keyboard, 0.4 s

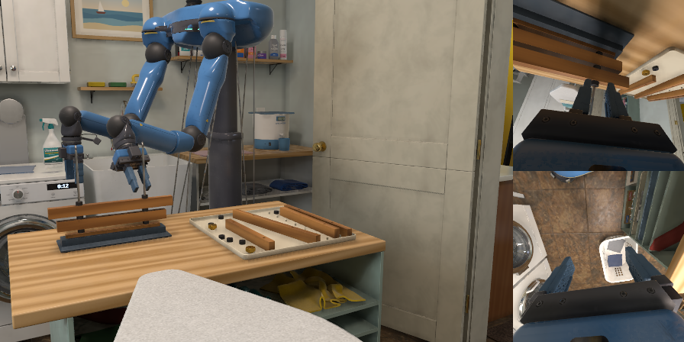R -663 294 1672, 0 100 0, 62 0 -79, 94. L -342 263 1356, 41 75 -52, 78 0 62, 28. Base. Camera 1245, 0 16 99, 100 0 0

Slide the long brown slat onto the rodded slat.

L> d55 r2 w39 i6 e2 j5 z4
